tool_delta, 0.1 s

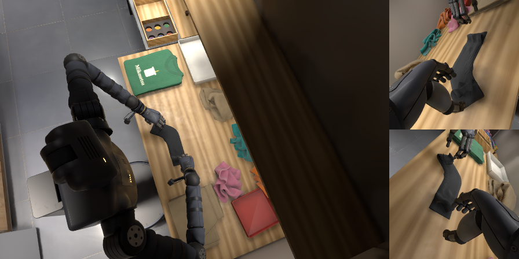R 29 1294 211, 0 100 1, -25 -1 97, 55, tips 15 12 124, 21 81 125, 4 82 125, -12 82 122, -28 84 109. L -140 1306 457, 13 99 -6, -92 14 37, 60, tips 15 -11 124, 21 -85 125, 4 -87 125, -13 -87 122, -28 -88 110. Base. Camera 2136, 7 95 32, 100 -7 0

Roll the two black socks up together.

R500500500500500500501t500500500i500500500m500500500r500500500l500500500 L501508514496499498488t500488499i500507499m500505499r500503500l500503500
